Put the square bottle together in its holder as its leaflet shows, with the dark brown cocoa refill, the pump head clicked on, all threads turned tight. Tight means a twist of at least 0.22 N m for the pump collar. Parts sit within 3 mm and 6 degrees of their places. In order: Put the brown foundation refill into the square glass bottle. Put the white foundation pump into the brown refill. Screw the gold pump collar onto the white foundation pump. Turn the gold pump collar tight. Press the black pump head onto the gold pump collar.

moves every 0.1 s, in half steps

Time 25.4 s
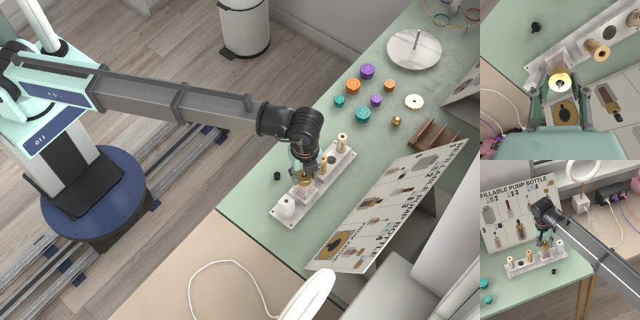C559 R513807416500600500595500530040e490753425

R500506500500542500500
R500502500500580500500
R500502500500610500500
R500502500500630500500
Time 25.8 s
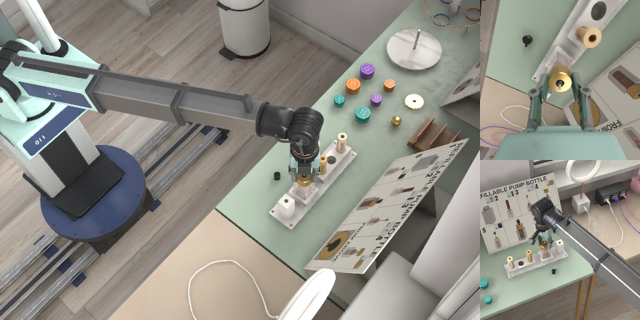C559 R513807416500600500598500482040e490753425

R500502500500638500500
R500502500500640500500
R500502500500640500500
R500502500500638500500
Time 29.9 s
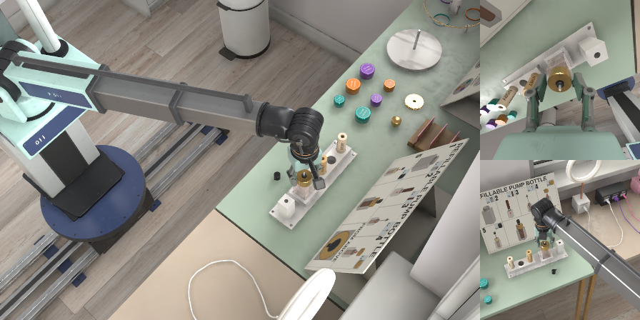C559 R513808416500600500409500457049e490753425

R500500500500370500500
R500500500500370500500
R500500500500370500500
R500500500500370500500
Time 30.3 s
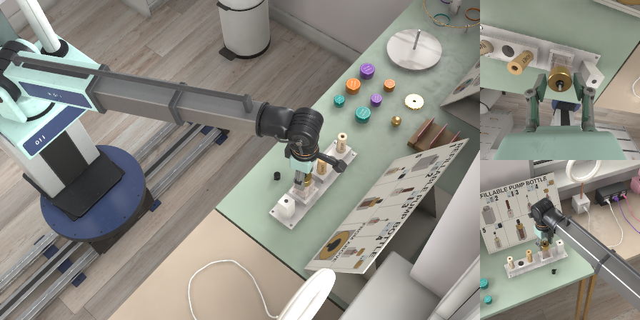C559 R513807416500600500465500406049e490753425

R500500500500370500500
R500500500500372500500
R500498500500372500500
R500498500500372500500
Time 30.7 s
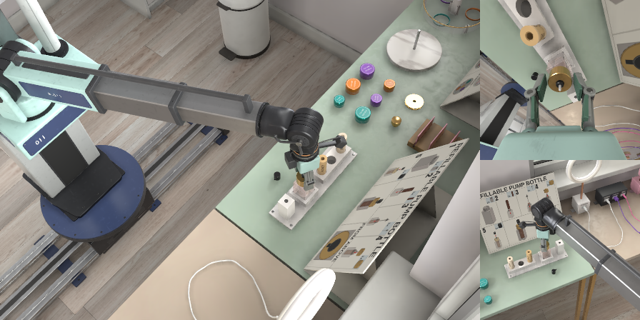C559 R513807416500600500541500409049e490753425

R500498500500370500500
R500500500498370501500
R500500500498370501500
R500500500500370500500
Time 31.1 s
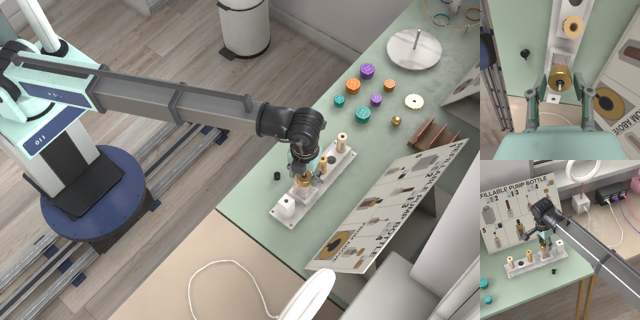C559 R513807416500600500593500464049e490753425

R500500500500378500500
R500500500500414500500
R500500500500456500500
hold
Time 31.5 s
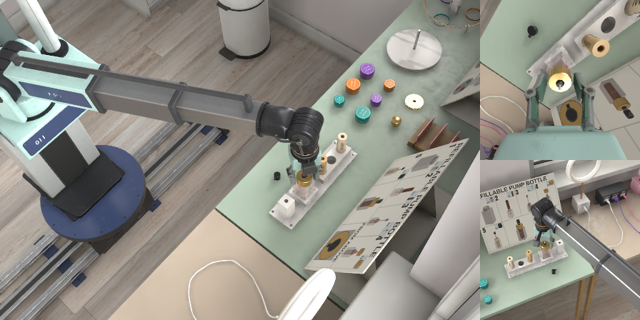C559 R513807416500600500598500518049e490753425

hold
hold
R500500500500504500488
R500500500500514500500
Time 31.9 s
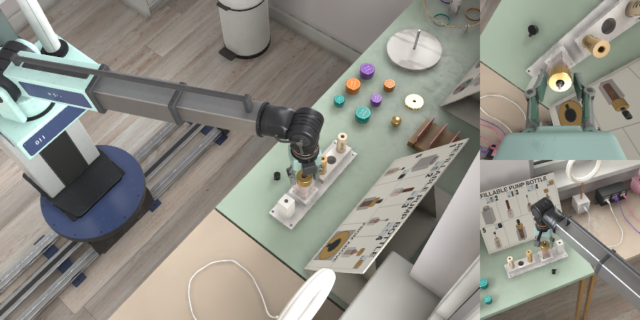C559 R513807416500600500598500520049e490753425

R500500500500550500500
R500500500500588500500
R500500500500616500500
R500500500500626500500
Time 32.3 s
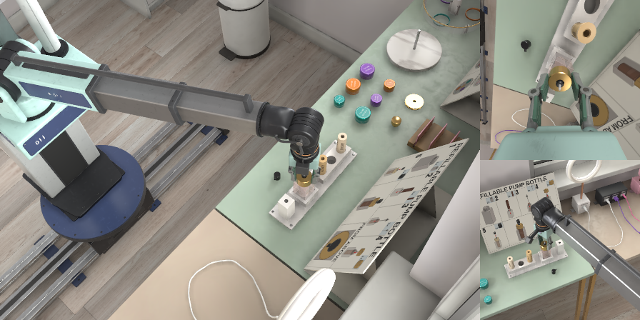C559 R513807416500600500595500469040e490753425

R500500500500628500495
R500500500500630500500
R500500500500630500500
R500500500500630500500
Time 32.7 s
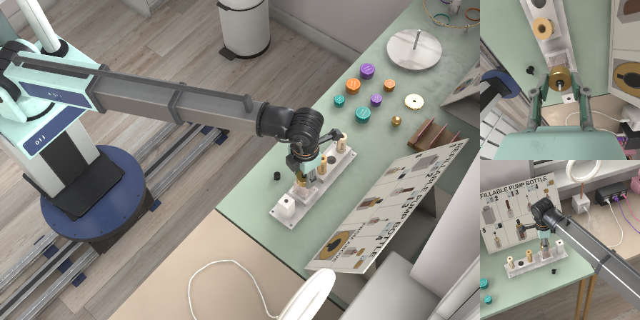C559 R513807416500600500546500411040e490753425

R500500500500628500500
R500500500500628500500
R500500500500628500500
R500500500500630500500
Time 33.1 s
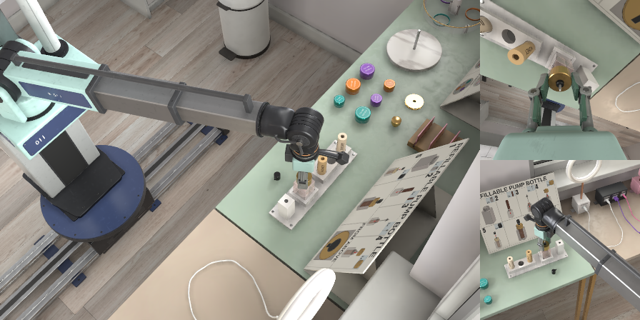C559 R513807416500600500471500404040e490753425

R500500500500630500500
R500500500500630500500
R500500500500628500500
R500500500500628500500
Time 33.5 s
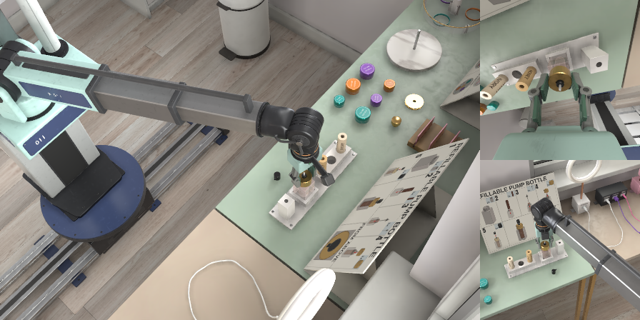C559 R513807416500600500413500451040e490753425

R500500500500628500500
R500500500500630500500
R500500500500630500500
R500500500500630500500
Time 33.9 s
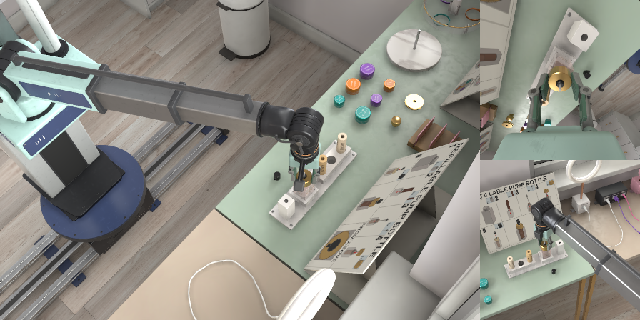C559 R513807416500600500404500527040e490753425

R500500500500628500500
R500500500500628500500
R500500500500630500500
R500500500500630500500
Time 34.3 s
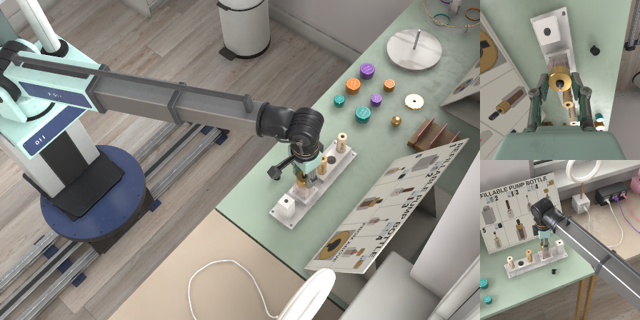C559 R513808416500600500450500586040e490753425

R500500500500630500500
R500500500500622500500
R500500500500586500500
R500500500500544500500
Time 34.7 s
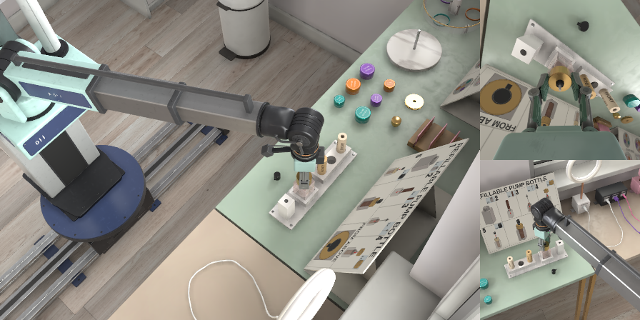C559 R513808416500600500512500599040e490753425

hold
hold
hold
R500500500500500500510
R500500500500492500509
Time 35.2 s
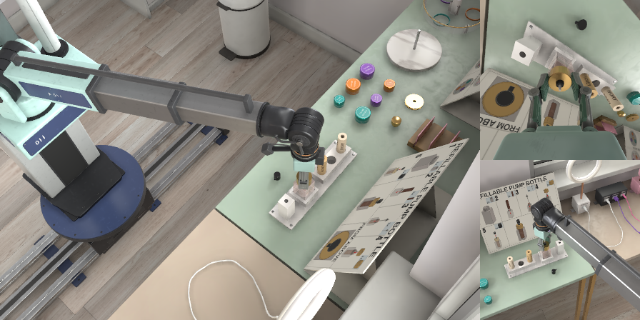C559 R513808416500600500514500599043e490753425

R500500500500456500500
R500500500500414500500
R500500500500384500500
R500500500500372500500
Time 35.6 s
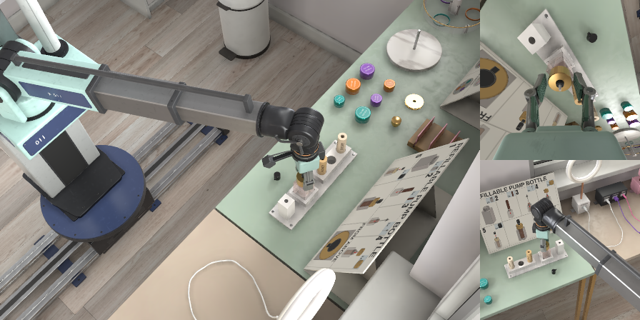C559 R513808416500600500465500594049e490754425

R500500500500370500500
R500500500500370500500
R500500500500372500500
R500500500500372500500
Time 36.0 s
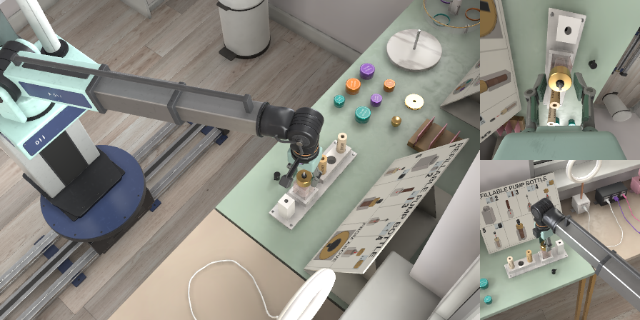C559 R513808416500600500409500543049e490754425

R500500500500370500500
R500500500500370500500
R500500500500370500500
R500500500500372500500
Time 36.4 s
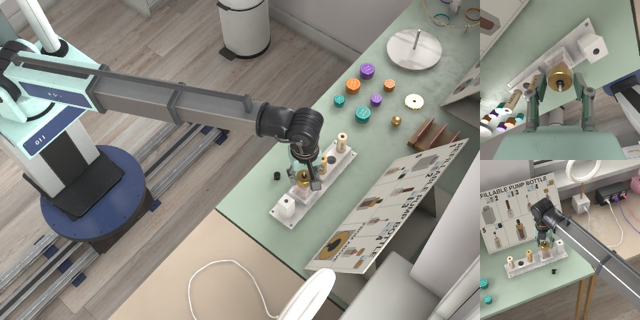C559 R513808416500600500406500467049e490754425

R500500500500370500500
R500500500500370500500
R500500500500370500500
R500500500500372500500
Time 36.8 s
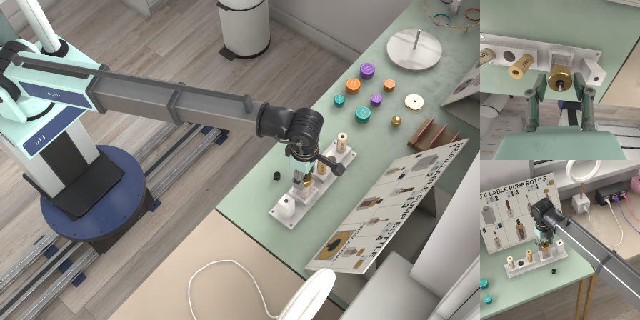C559 R513808416500600500456500410049e490754425

R500500500498372501500
R500500500498370501500
R500500500500370500500
R500500500500370500500
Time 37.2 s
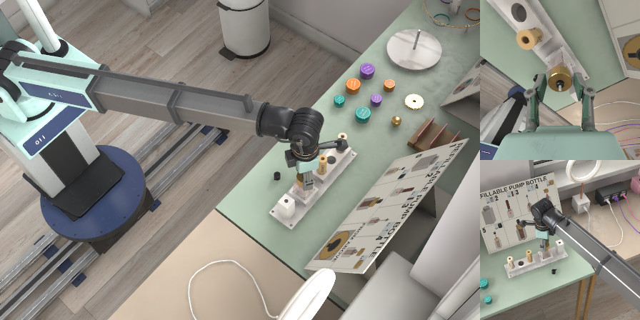C559 R513808416500600500532500405049e490754425

R499500498500372500500
R500500500500370500500
R500500500500370500500
R500500500500370500500
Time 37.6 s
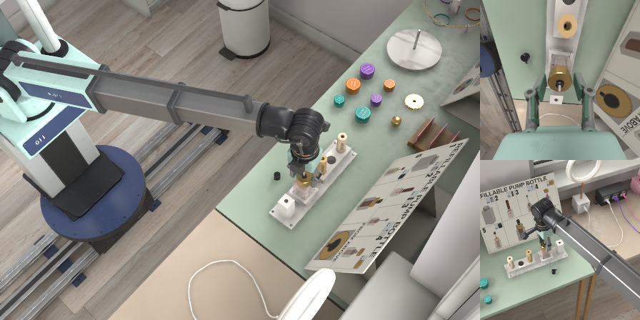C559 R513808416500600500589500455049e490754425

R500500500500372500500
R500500500500378500500
R500500500500414500500
hold
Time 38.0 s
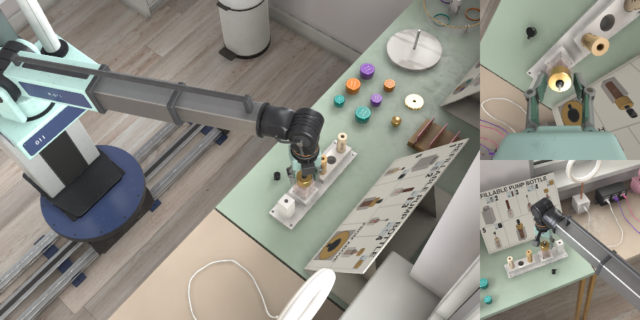C559 R513808416500600500598500517049e490754425

R500500500500486500500
hold
hold
R500500500500504500488
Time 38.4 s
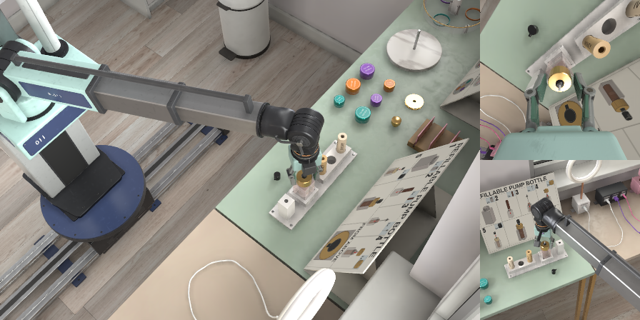C559 R513808416500600500598500520049e490754425

R500500500500516500500
R500500500500550500500
R500500500500588500500
R500500500500616500495
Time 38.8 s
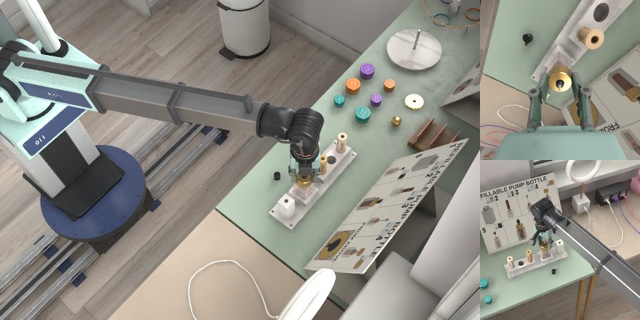C559 R513808416500600500599500487040e490754425

R500500500500626500500
R500500500500630500500
R500500500500630500500
R500500500500630500500
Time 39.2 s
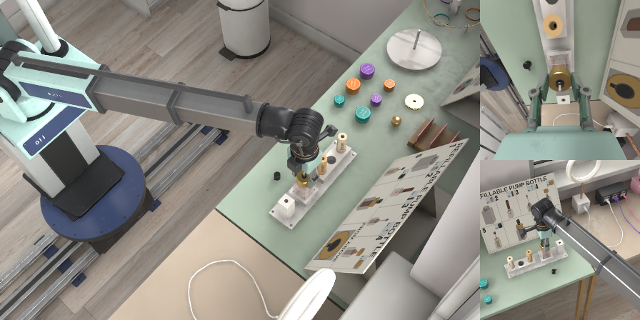C559 R513808416500600500562500422040e490754425

R500500500500628500500
R500500500500628500500
R500500500500628500500
R500500500500630500500
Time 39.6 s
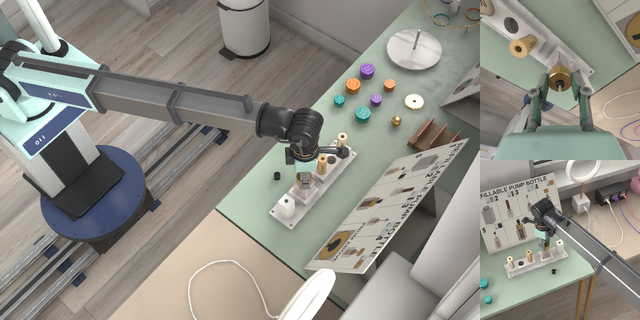C559 R513808416500600500490500400040e490754425

R500500500500630500500
R500500500500630500500
R500500500500628500500
R500500500500628500500
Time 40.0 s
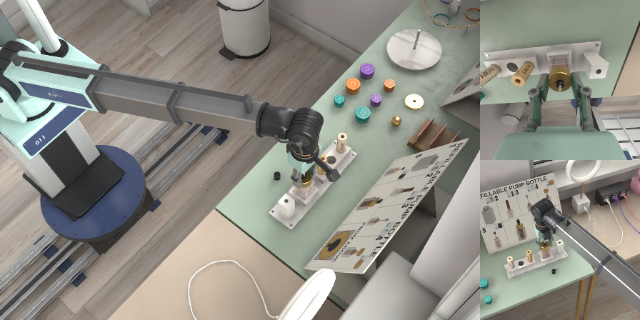C559 R513808416500600500423500436040e490754425

R500500500500628500500
R500500500500630500500
R500500500500630500500
R500500500500630500500
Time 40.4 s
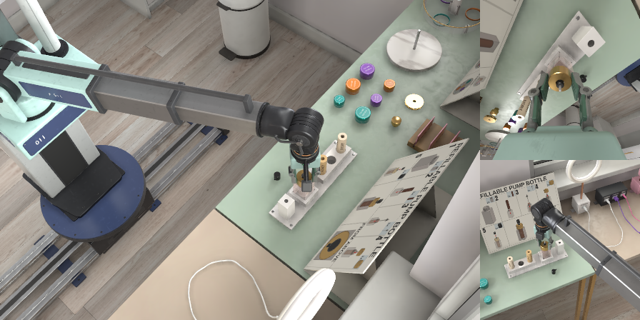C559 R513808416500600500400500508040e490754425

R500500500500628500500
R499500498500628500500
R499500498500628500500
R499500498500630500500
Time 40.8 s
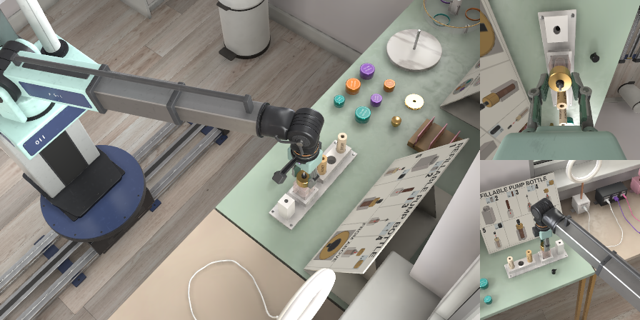C559 R513808416500600500434500575040e490754425

R500500500500630500500
R500500500500630500500
R500500500500622500500
R500500500500586500500
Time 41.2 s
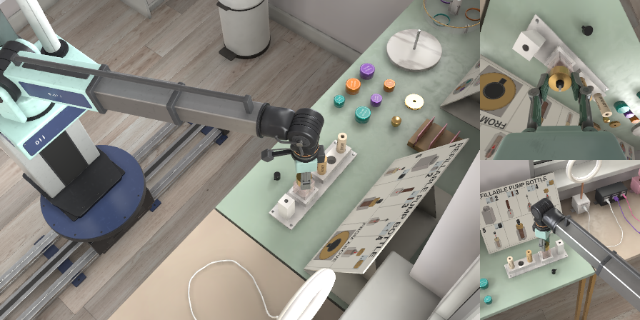C559 R513808416500600500503500600040e490754425

R500500500500544500500
hold
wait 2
R500500500500500500510
R500500500500490500509
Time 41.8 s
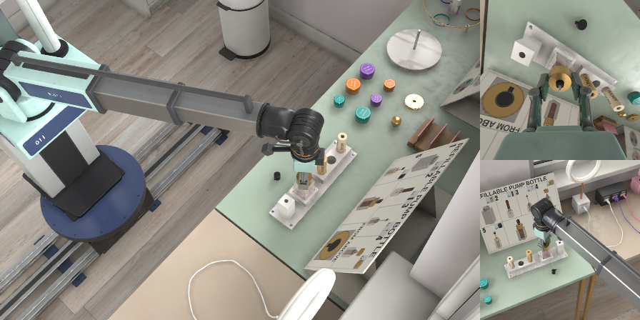C559 R513808416500600500514500599040e490754425

R500500500500452500500
R500500500500408500500
R500500500500376500500
R500500500500366500500
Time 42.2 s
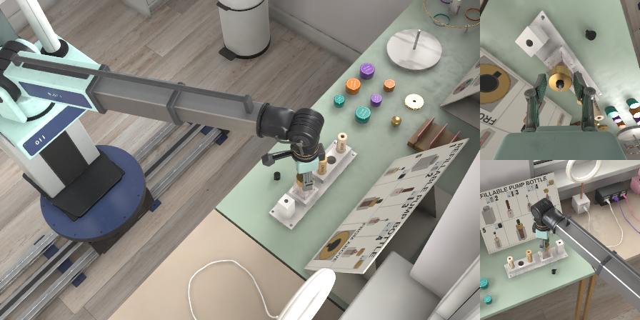C559 R513808416500600500472500596049e490754425

R500500500500364500500
R500500500500362500500
R500500500500362500500
R500500500500362500500
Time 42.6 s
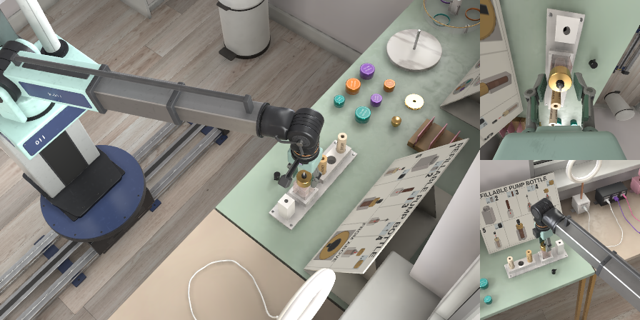C559 R513808416500600500410500544049e490754425

R500500500500362500500
R500500500500362500500
R500500500500362500500
R500500500500362500500
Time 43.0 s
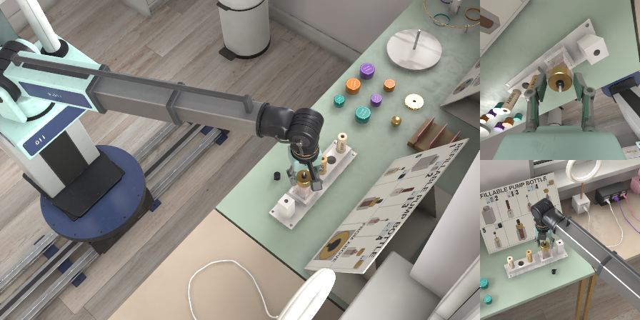C559 R513808416500600500407500464049e490754425

R500500500500362500500
R500500500500362500500
R500500500500362500500
R500500500500362500500
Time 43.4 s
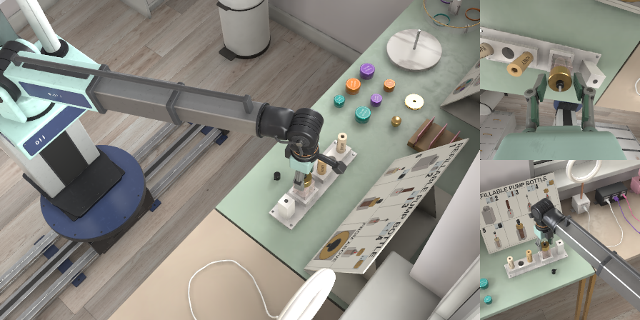C559 R513808416500600500463500407049e490754425

R500498500500364500500
R500498500500364500500
R500500500500362500500
R500500500498362501500
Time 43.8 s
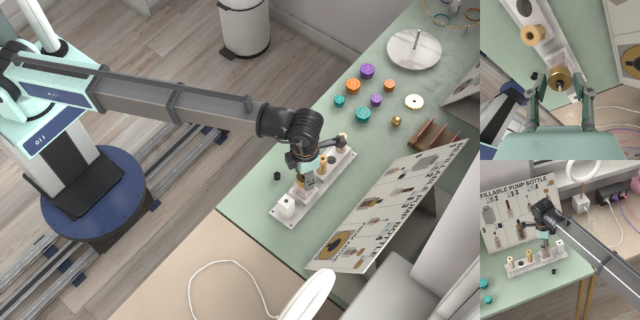C559 R513808416500600500543500410049e490754425

R500500500498362501500
R500500500500362500500
R500500500500362500500
R500500500500362500500
